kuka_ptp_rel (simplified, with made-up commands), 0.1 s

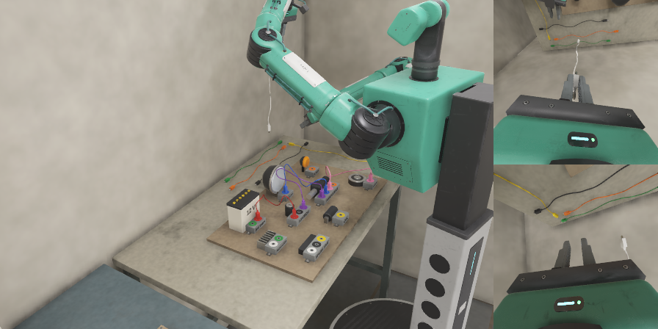R joints 84 38 -100 119 -152 79 -87, 627 -125 1035, 77 -2 -64, 2 100 0, 22. L joints 118 7 -81 61 97 -105 55, 661 -6 1415, 26 -1 -97, 3 100 0, 11. Torso joints 712. Base. Camera -539 1155 1740, 69 -56 -46, -65 -76 -6

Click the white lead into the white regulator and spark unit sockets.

L: GRIP(0.0)
